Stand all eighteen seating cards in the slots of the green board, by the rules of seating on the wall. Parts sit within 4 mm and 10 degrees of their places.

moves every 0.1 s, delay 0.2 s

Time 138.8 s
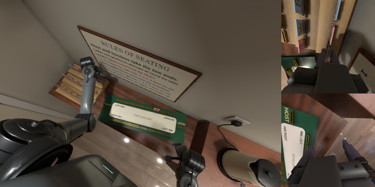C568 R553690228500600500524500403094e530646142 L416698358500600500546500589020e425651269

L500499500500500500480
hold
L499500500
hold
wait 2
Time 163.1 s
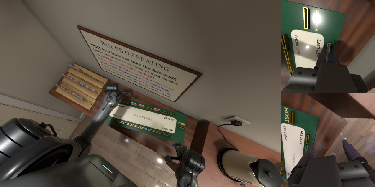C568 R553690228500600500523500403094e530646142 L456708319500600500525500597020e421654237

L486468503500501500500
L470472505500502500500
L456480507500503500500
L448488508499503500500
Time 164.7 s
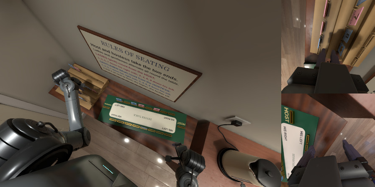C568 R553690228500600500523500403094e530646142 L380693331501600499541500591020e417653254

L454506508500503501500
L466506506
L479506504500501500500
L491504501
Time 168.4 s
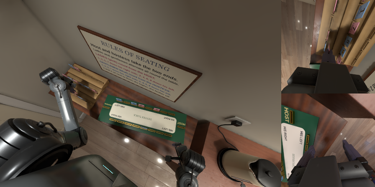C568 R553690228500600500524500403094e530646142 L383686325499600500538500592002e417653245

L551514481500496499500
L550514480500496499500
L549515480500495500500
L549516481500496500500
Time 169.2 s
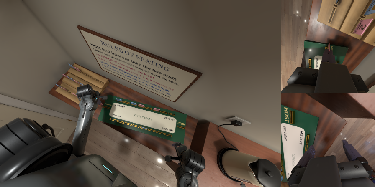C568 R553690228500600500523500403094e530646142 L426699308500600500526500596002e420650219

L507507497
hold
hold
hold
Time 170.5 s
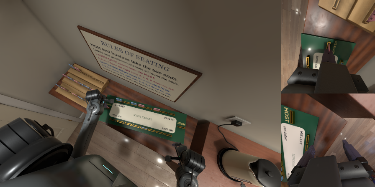C568 R553690228500600500523500403094e530646142 L430706306500600500526500597002e422649217

L500506500
L500505500
hold
L500501500500500500518
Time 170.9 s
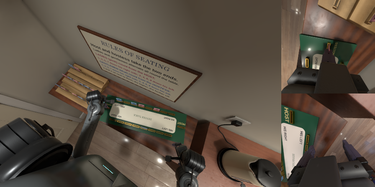C568 R553690228500600500523500403094e530646142 L430708306500600500525500597002e423649217

hold
hold
hold
hold
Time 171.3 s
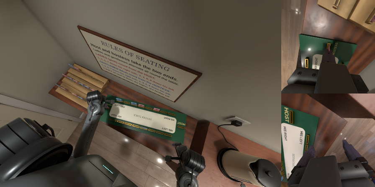C568 R553690228500600500524500403094e530646142 L430709306500600500525500597010e423649217

hold
hold
hold
hold
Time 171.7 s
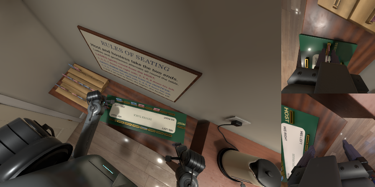C568 R553690228500600500523500403094e530646142 L430709306500600500525500597020e423649217

hold
hold
hold
L500492500
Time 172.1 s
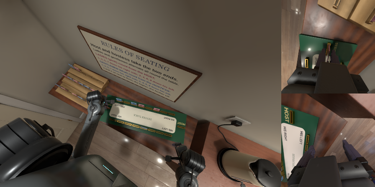C568 R553690228500600500523500403094e530646142 L430709306500600500525500597020e423649217

L500483501
L496475503
L491471507500501500500
L480475516500502500500
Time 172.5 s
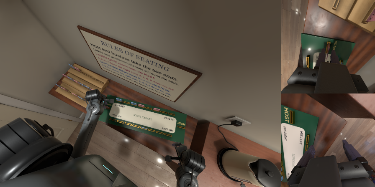C568 R553690228500600500524500403094e530646142 L430702306500600500525500597020e420649218

L469481524500503500500
L463486530500504500500
L461491531500504500500
L460494532500504500500
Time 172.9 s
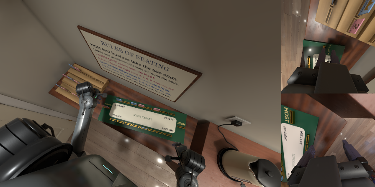C568 R553690228500600500523500403094e530646142 L418693316500600500530500595020e420652228

L460496532500504500500
L460498532500504501500
L460499532500504501500
L460499532500503500500
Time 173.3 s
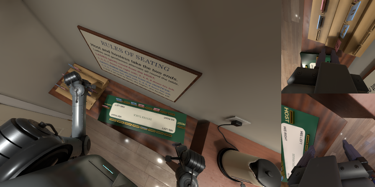C568 R553690228500600500523500403094e530646142 L400691330500600500536500593020e420654245

L460499532500504500500
L460500532500504501500
L460501531500504501500
L463501529501503501500
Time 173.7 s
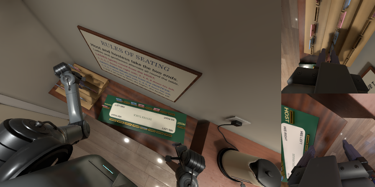C568 R553690228500600500523500403094e530646142 L382691344501600499541500591020e416651263

L467500526501503501500
L476500519500503500500
L484500513
L492501506
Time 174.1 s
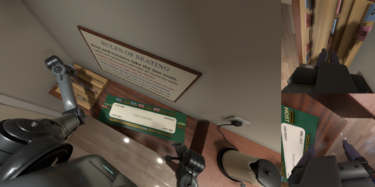C568 R553690228500600500524500403094e530646142 L368691355501600499546500589020e410646277

hold
hold
hold
L500509500
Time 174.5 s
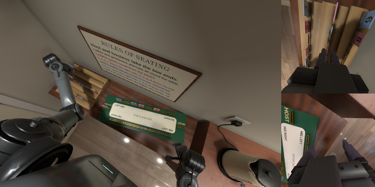C568 R553690228500600500523500403094e530646142 L366691357500600499546500589020e409645279

L501519500
L501524499
L501523499
L500516500
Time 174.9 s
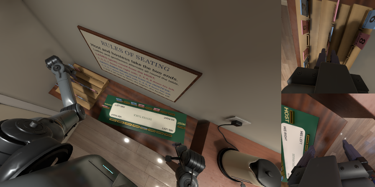C568 R553690228500600500523500403094e530646142 L366698357500600499546500589020e411645279

L500510501
hold
L500501500
hold
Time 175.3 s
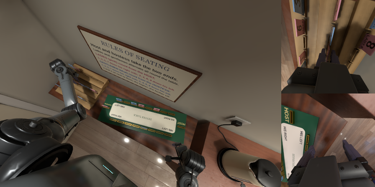C568 R553690228500600500524500403094e530646142 L366703357500600499546500589020e411645279

L500500500501500500480
hold
L500500500
hold
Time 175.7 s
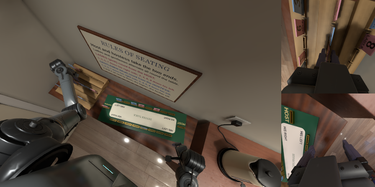C568 R553690228500600500523500403094e530646142 L366703357500600500546499589020e412645279

hold
hold
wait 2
L500491500
L500481500
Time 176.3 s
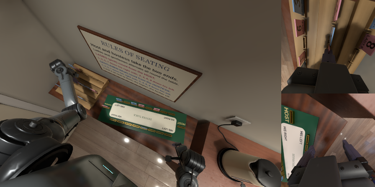C568 R553690228500600500523500403094e530646142 L366703357500600500546500589002e412645279

L500469500
L501461500
L508464497
L518472493499499500500
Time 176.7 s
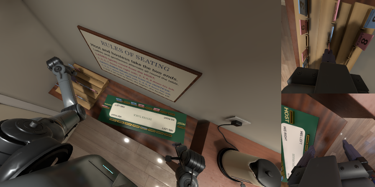C568 R553690228500600500523500403094e530646142 L366693356500600501546499589002e410645278

L532482487499498500500
L543490483499497500500
L549497480500497499500
L550500480500497499500
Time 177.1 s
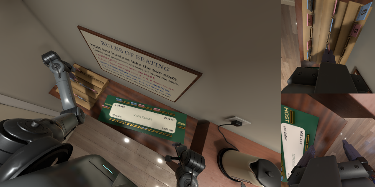C568 R553690228500600500523500403094e530646142 L376682353499600500544500590002e411648270

L550502480500497500500
L550502480499497500500e511507474
L549502480499497499500e510505476
L549502481500497499500
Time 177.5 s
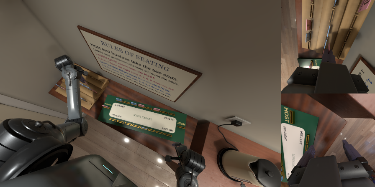C568 R553690228500600500524500403094e530646142 L398682344499600500540500592002e416652258

L549501481500497500500
L550502480500497500500
L549502481500497499500
L549501481500497499500
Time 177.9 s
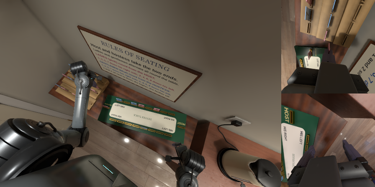C568 R553690228500600500523500403094e530646142 L420682335499600500535500594002e417653249

L549501481500497499500
L549502481500497499500
L549503481500497500500
L549506481500497500500
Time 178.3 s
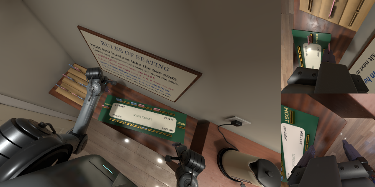C568 R553690228500600500523500403094e530646142 L442683327500600500531500595002e415653245

L547513482500497499500
L542521484500498499500
L530531489
L517536494500499500500
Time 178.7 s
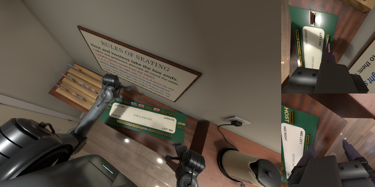C568 R553690228500600500524500403094e530646142 L463687318500600500527500596002e416653246

L507531497
L502521499
L500510500
L500503500
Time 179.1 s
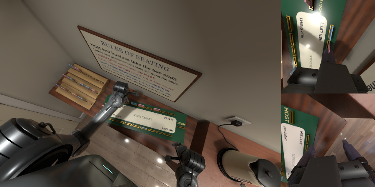C568 R553690228500600500524500403094e530646142 L470701316500600500526500597002e419654243

hold
hold
L500501500
L500503500
L500504500
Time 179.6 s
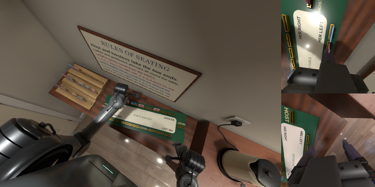C568 R553690228500600500523500403094e530646142 L470703316500600500526500597002e419654242

L500505500
L500506500
L500505500
L500505500
